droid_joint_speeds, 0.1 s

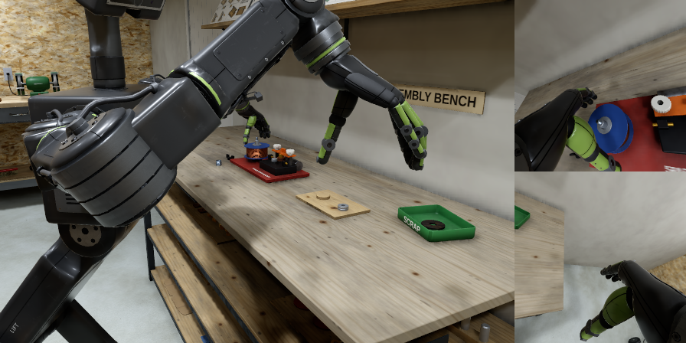R joints 100 52 -63 103 -105 98 -134, 500 -246 293, 0 0 -100, 100 0 0, 96, tips 15 -12 123, 21 106 124, 4 106 125, -13 107 122, -28 104 102. L joints 82 118 -85 81 79 -54 29, 211 777 103, 4 -3 -100, -50 -86 1, 96, tips 15 19 120, 21 -116 117, 4 -114 121, -13 -113 118, -30 -118 91. Torso joints 388. Base. Camera 428 -825 435, -13 95 -27, 99 13 -1

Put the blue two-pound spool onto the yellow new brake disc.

[0.03, -0.03, 0.00, -0.04, 0.01, 0.03, -0.01, 0.00, 0.000, 0.000, 0.000, 0.000, 0.000, 0.000, 0.000, 0.000, 0.000, 0.000, 0.000, 0.000, 0.000, 0.000, 0.000, -0.02, 0.41, 0.04, 0.36, -0.28, -0.25, 0.60, 0.00, 0.000, 0.000, 0.000, 0.000, 0.014, 0.012, -0.004, 0.029, 0.015, 0.000, 0.000, 0.000, 0.008, 0.020, 0.017, -0.015, 0.000, 0.000, 0.00]
